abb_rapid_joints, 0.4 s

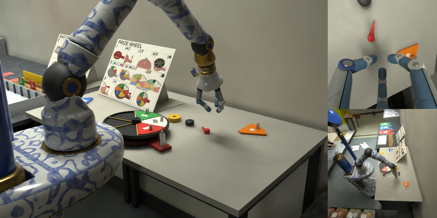R joints 13 36 4 100 0 27 35, 604 -89 117, 30 -2 -96, 66 -71 22, 25, tips 0 -21 147, 18 10 147, -18 10 147. Torso joints 576. Base. Camera -428 -812 576, 68 64 -35, 68 -73 -2
MoveAbsJ [13.1,36.2,3.7,100.2,0.1,26.5,35.2], vmax, fine, tool0;
g_MoveTo 25.5;
Set_thumb [0.0,-20.7,146.7];
Set_index [18.0,10.4,147.1];
Set_middle [-17.9,10.3,146.9];
Set_torso [575.9];
Set_base [0.0,0.0,0.0];

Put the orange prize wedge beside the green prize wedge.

MoveAbsJ [3.2,48.7,-12.5,82.1,5.7,22.9,61.6], vmax, fine, tool0;
g_MoveTo 25.2;
Set_thumb [0.0,-19.9,146.7];
Set_index [17.4,10.0,147.1];
Set_middle [-17.3,9.8,146.9];
